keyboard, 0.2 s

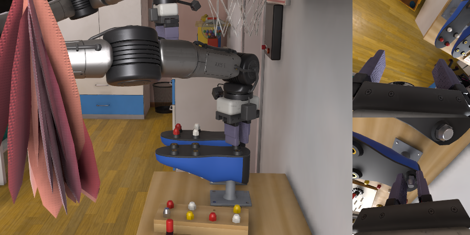R 146 347 1054, 0 100 0, 82 0 57, 22. L -27 138 1350, 5 100 -3, 27 -4 -96, 94. Camera 500, 0 27 96, 100 1 0

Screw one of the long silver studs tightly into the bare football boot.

R> q25
